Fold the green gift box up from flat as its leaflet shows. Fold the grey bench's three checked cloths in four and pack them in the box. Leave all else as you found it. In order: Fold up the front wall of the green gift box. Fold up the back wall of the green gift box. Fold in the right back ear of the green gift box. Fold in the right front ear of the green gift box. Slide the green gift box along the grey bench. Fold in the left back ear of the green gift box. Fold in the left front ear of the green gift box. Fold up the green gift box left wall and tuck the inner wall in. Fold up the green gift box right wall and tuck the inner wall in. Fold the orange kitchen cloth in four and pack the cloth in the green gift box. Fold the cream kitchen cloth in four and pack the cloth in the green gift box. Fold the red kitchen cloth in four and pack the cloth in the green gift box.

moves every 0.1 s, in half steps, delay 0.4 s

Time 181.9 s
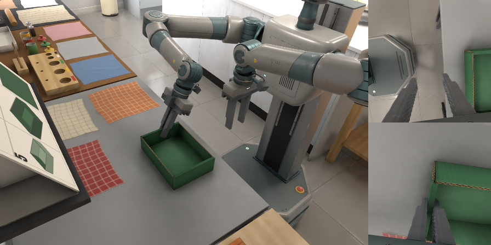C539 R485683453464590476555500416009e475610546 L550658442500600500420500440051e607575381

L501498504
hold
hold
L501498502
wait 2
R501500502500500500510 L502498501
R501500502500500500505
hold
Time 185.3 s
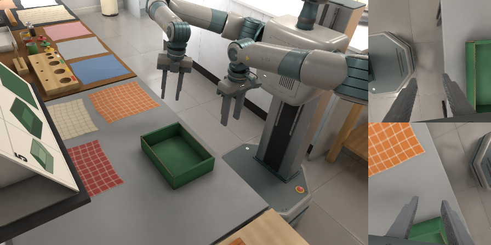C539 R492664489490599491599511506046e476598575 L547659449501600500420500440051e601575385

R534510557510456494500 L457522575e430510558
R533510553510458494500 L460520572e434512559
R531510546507464496500 L466518563e445514551
R527508538505470497500 L471514552502500501500e455514544
R520506526505478497500 L479510538
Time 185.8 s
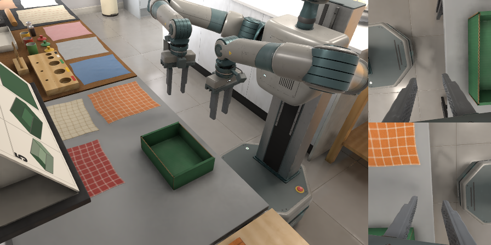C539 R498665501497600495591505540049e477600585 L538664463500600499421500439051e587575395

hold
L498500508
hold
hold
hold
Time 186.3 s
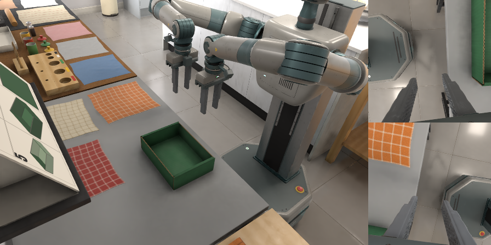C539 R503668510500600499579500561049e478603591 L531667475501600500421500439051e575577406

hold
hold
L503498497
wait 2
L504500499
hold
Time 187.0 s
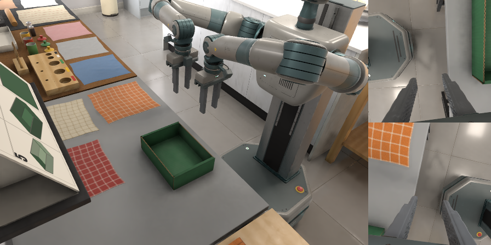C539 R503668510500600500579500561049e478603591 L530667476500600500421500439051e575577407

hold
L502498499
hold
B504496499
B510488498
B518479497
B525470496
B532463494
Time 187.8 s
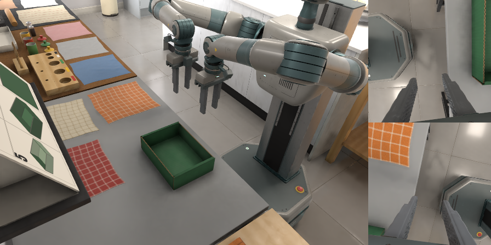C539 R503668510500600500579500561049e478603591 L531668475500600500421500439051e575577406

B537457493
B540453493
B542450493
B544448492
B544448492
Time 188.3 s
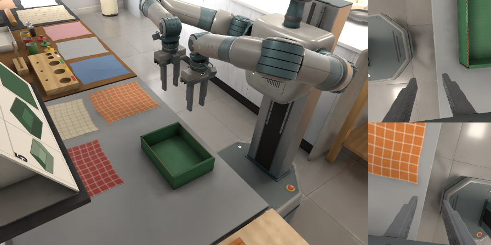C539 R488668515500600500580500560049e463603596 L515668480500600500420500440051e558578411

B542450492
B539453493
B536458493
B531464495
B525472496
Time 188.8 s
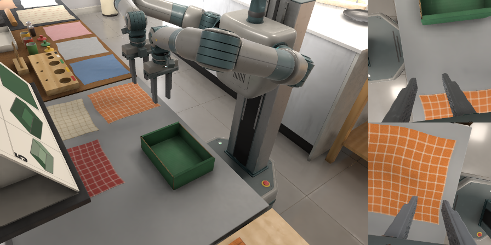C539 R454668527500600500581500558049e432603609 L480668491500600500418500442051e521577421

B518479497
B510488498
hold
hold
hold
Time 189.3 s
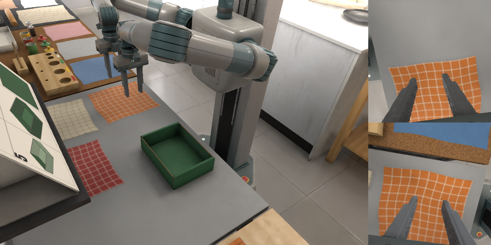C539 R427668537501600500583499556049e407602619 L452668500501600500417500444051e493577429

hold
hold
hold
hold
hold
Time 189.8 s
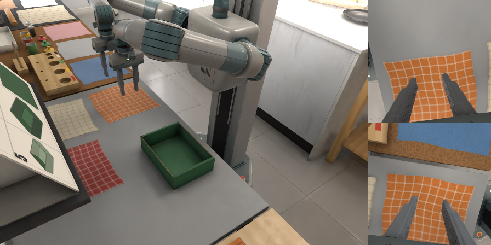C539 R424667538500600500583500556049e403602620 L449667502500600500417500444051e489577430

hold
hold
R502520501 L502520501
R504542501 L502542501
R503570503500502500500 L502572501500502500500
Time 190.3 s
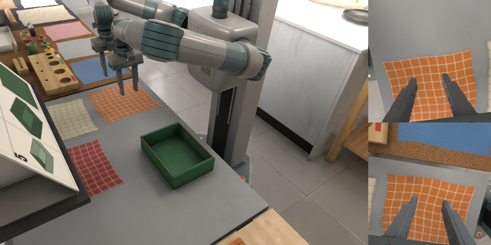C539 R424668539500600500583500556049e403603621 L448668502500600500417500444051e488577430

R501584502 L500586500
R501584502499504502500 L500586500e477552502
R503574503 L502574499e481544503
R504556501 L502556499e485536502
R504540501 L504540501e489528501
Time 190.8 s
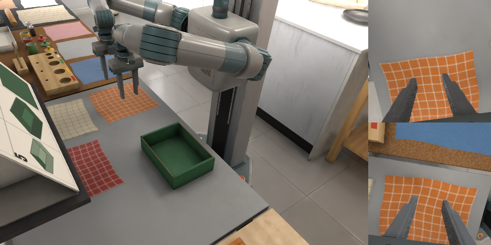C539 R424674539501600500583499556049e403606621 L448673502500600500417500444051e486581430

R502526501 L502526501e494516500
L502514501e496512501
R502504499 Le498506499
hold
hold
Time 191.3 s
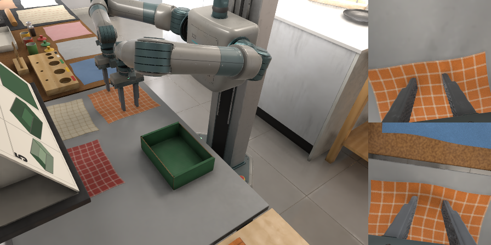C539 R424689539500600500584500555049e402614621 L448689502500600500416500445051e482590431

L502498499
hold
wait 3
R502498499
hold
hold
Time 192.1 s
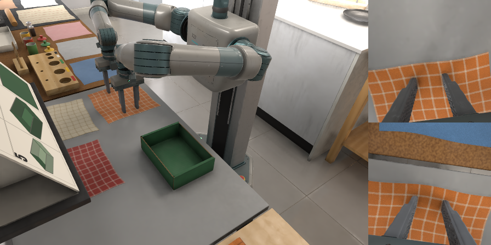C539 R424691539500600500584500555049e402615621 L448691502500600500416500445051e482591431

L502500501
R502500499 L502502501
R502502499 L502504501
R502504499 L502506499500502500497
R502506501500500500492 L502506499500502500490
L502506499500502500490
R502504501 L502504499500500500500
hold
R502502501500500500494 L502504499500500500495
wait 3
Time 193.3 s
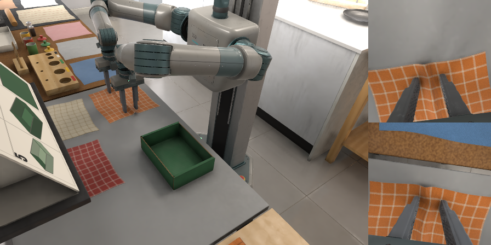C539 R424691539500600500584500555042e402615620 L448691502500600500416500446041e482591431

R502504499500500500493 L502504499500500500492
hold
R502502499
hold
R502502501500500500493 L504504499500500500494
hold
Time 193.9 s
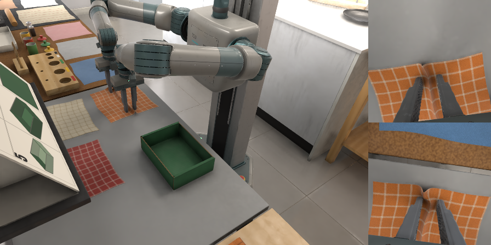C539 R424691539500600500584500555029e402615620 L448691502500600500416500446028e482591431

R502504501
hold
R502502501500500500494 L502504499500500500493
hold
hold
R502504501
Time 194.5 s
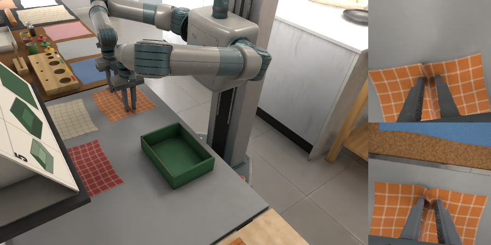C539 R424691539500600500584500555022e402615620 L448691502500600500416500446023e482591431

R502504501500500500493 L502504501500500500494
hold
hold
R502502501
R502502499500500500495 L502504499500500500495
R502504499500500500495 L502504499500500500495
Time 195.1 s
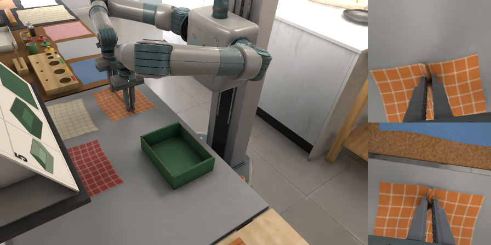C539 R424691539500600500584500555010e402615620 L448691502500600500416500446011e482591431

hold
hold
R502502501
hold
hold
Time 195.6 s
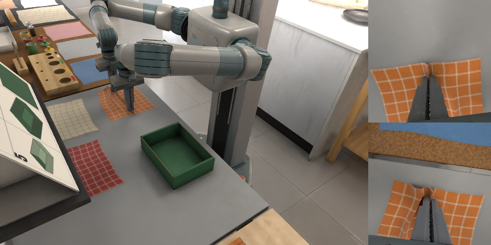C539 R424691539500600500584500555003e402615620 L448691502500600500416500446003e482591431

R502504501
hold
hold
hold
R502502501
hold
hold
R502504501
hold
hold
hold
R502502501
hold
hold
R502504501
hold
hold
hold
R502502501
L502504499
hold
R502504501
hold
hold
hold
R502502501
hold
hold
R502504501
hold
hold
hold
R502502501
hold
hold
R502504501
hold
hold
hold
R502502501
hold
hold
R502504501
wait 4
R502492501 L502494499
R502478501 L502480499502498501500
R502456501 L502458499
R502440501 L504440499
R504430501500500500500 L506430502
R505428504 L508430502
R505428504 L508428502e516458502
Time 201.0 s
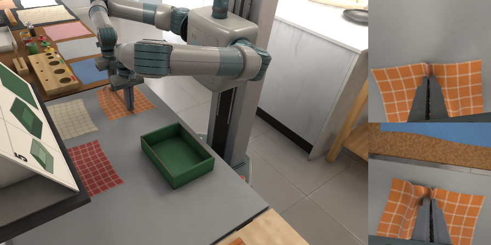C539 R424689539500600500584500555003e402615620 L448689502500600500416500445003e482591431

R507428504 L508430502e518456503
R511430505 L512430503
R514432508 L515432506
R520434512 L522434510
R525438515e509466506 L525438513
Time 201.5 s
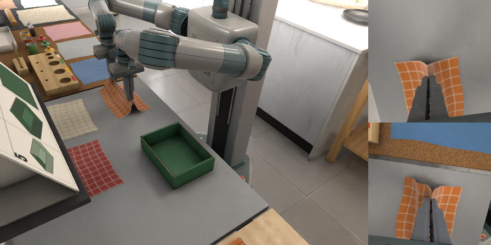C539 R424675540500600500584500554003e403609622 L449675502500600500416500445003e486583430

R525448515e509468506 L525448513
R521460514 L522462512
R514476508 L514478508
hold
hold
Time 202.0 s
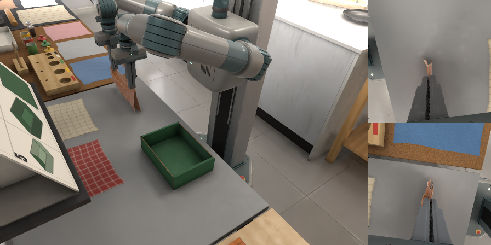C539 R427661542500600499584500555003e404601623 L452661504500600500416500445003e490574431

hold
hold
hold
hold
L502498499
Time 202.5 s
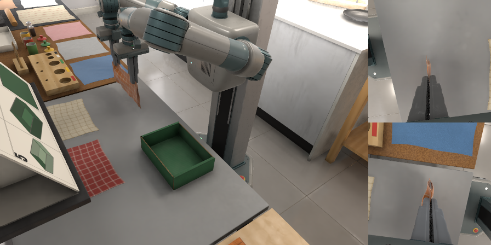C539 R429657543500600500584500554003e405598624 L454658506500600501416500445003e491571431

hold
hold
hold
hold
hold
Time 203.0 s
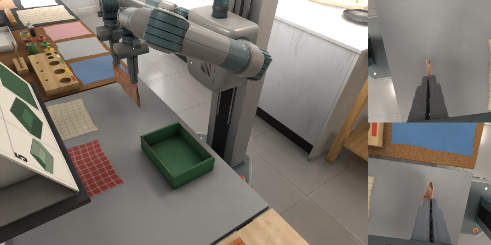C539 R429657543500600500584500555003e405598624 L454658506500600501416500445003e491571431

hold
hold
hold
hold
hold
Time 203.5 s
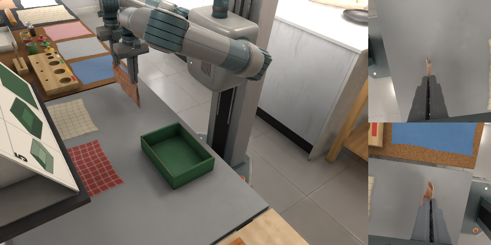C539 R429657543500600500584500555003e405598624 L454657506500600501416500445003e491571431

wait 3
R500508500502500499500 L502508499501500498500
R499516498503500497500 L499516496
R495528495504500495500 L495528495503500497500
R490532491504500495500 L490534491504500495500
R485536488506500493500 L485536488505500491500
R479534486507500489500 L479534484507500489500
R474532482509500488500 L476532481508500488500
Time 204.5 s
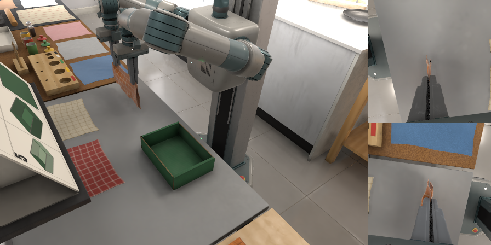C539 R429658543501600501584499555003e405599623 L454659506500600501416501445003e491572431

R470530479510500486500 L473530478510500486500
R470528479510500486500 L471528478511500484500e487550488
R470526479511500484500 L471528478511500484500
R470526479511500484500 L471528478511500484500
R470526479511500484500 L470526479511500484500
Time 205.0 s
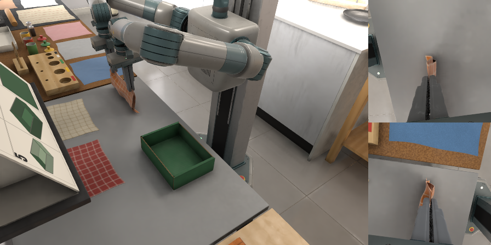C539 R425666540508600505583491554003e403603620 L450666503507600505417508445003e488581428

R472526480511500484500 L472526480511500482500
R472526480513500483500e488516453 L472526480511500482500
R472528480513500483500e488516451 L474528481512500480500
R472528480513500483500 L472528480514500481500
R472528480513500483500 L474530481514500481500
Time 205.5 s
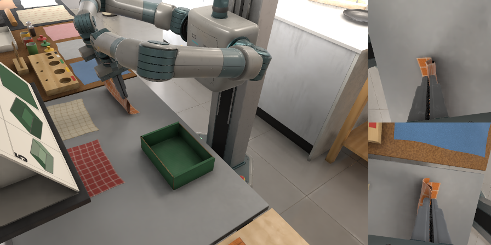C539 R418672536520597513581476553003e400608612 L443672498519597513419523447003e485591426

R474528481513500483500 L474530481513500483500
R476530481514500481500 L474530481511500482500
R476530483511500482500 L476530481511500482500
R478530483511500482500 L478528483511500484500
R479526486510500486500 L479526484510500486500
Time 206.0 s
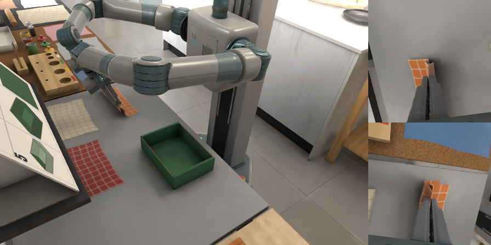C539 R412678532533592521577461550003e398612602 L436679494533592522423540450003e481604428

R483520487509500490500 L483520487508500488500
R486514490506500493500 L489516489505500491500
L493508494
hold
R501498498
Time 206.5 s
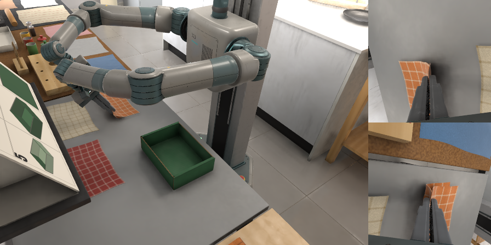C539 R406685528546584529571446546003e396618591 L431685491544584530429553454003e476615433

hold
hold
hold
R501498498e501492488 L501498498
R497498497e500486485 L497498495e492500512
